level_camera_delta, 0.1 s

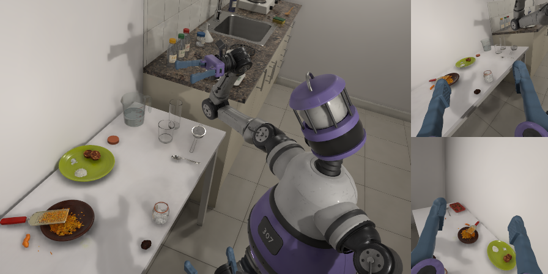R 0 508 994, -88 7 -47, -47 8 88, 100. L 104 757 481, -39 7 92, 92 -3 39, 100. Camera 1067, 8 61 79, 99 -12 0

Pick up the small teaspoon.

R500475500 L500476500500500500500
